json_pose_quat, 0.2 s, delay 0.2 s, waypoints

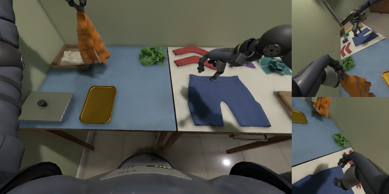R 472 -256 149, 0 0 -100, 85 52 0, 40, tips 15 19 124, 23 74 125, 6 74 125, -10 40 66, -21 39 59. L 626 241 332, 6 -15 -99, -23 96 -16, 0, tips 16 -42 122, 23 -55 124, 6 -54 124, -10 -43 56, -22 -42 51. Base. Head 0 57. Camera 120 0 515, 54 0 -84, 0 -100 0
{"right": {"position": [0.472, -0.256, 0.149], "rotation": [0.001, -0.489, -0.872, 0.000], "gripper": 0.040, "thumb": [0.015, 0.019, 0.124], "index": [0.023, 0.074, 0.125], "middle": [0.006, 0.074, 0.125], "ring": [-0.010, 0.040, 0.066], "little": [-0.021, 0.039, 0.059]}, "left": {"position": [0.626, 0.241, 0.332], "rotation": [0.022, -0.117, 0.990, -0.080], "gripper": 0.000, "thumb": [0.016, -0.042, 0.122], "index": [0.023, -0.055, 0.124], "middle": [0.006, -0.054, 0.124], "ring": [-0.010, -0.043, 0.056], "little": [-0.022, -0.042, 0.051]}, "base": [0.000, 0.000, 0.000], "head": [-0.001, 1.000]}

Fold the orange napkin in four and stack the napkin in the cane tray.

{"right": {"position": [0.466, -0.272, 0.156], "rotation": [0.000, -0.478, -0.878, 0.000], "index": [0.023, 0.075, 0.125], "little": [-0.021, 0.039, 0.060]}, "left": {"position": [0.606, 0.192, 0.322], "rotation": [0.010, 0.003, 0.999, -0.042], "thumb": [0.016, -0.044, 0.122], "index": [0.023, -0.054, 0.124], "middle": [0.006, -0.053, 0.124], "little": [-0.021, -0.040, 0.052]}, "head": [-0.001, 0.992]}
